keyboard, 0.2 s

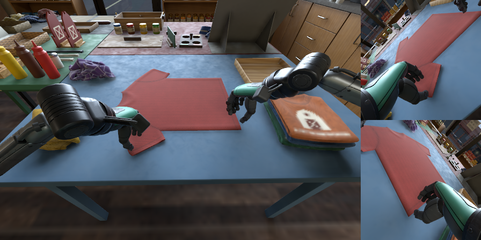R 185 340 358, 1 100 1, -53 0 85, 30, tips 15 24 124, 21 69 126, 4 69 126, -12 70 122, -28 72 109. L -131 343 264, 0 100 0, -18 0 -98, 35, tips 15 -22 124, 21 -72 125, 4 -72 125, -12 -73 122, -27 -75 109. Base. Head 0 30. Camera 379, 0 71 70, 100 0 0

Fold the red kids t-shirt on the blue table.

R> f7 s1 x1 L> d1 f5 s1
